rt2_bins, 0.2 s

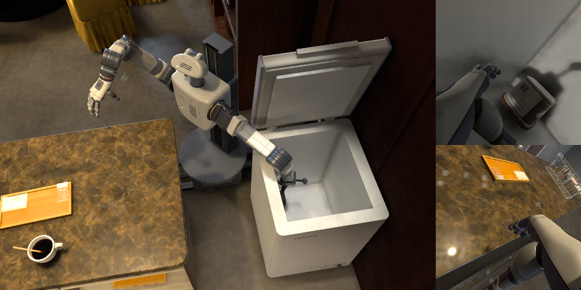R 518 -57 1031, 0 0 -100, 100 0 0, 96, tips 15 -12 123, 21 106 124, 4 106 125, -13 107 122, -28 104 102. L -17 546 221, 40 10 -91, 63 68 36, 96, tips 16 36 107, 21 -130 107, 4 -130 108, -13 -130 104, -30 -123 86. Base. Camera 904 1062 2352, -36 -40 -84, -69 72 -5

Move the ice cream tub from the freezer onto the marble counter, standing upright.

0 128 128 128 128 128 128 0 128 128 128 128 128 128 128 128 128 128 128 128 128 128 128 128 127 126 127 130 128 0 127 128 128 128 128 128 128 128 128 128 128 128 128 128 128 128 128 128
